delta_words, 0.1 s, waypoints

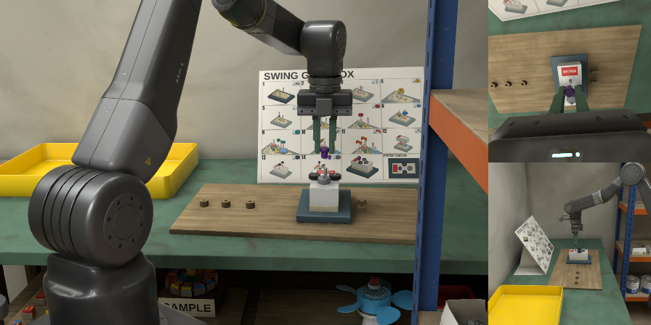R 157 322 1127, -1 100 0, 99 1 -17, 18. Base. Camera 467, -1 30 96, 100 4 0

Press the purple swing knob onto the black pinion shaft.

R right 2 down 10 tipaway 0 close 18 B500500500
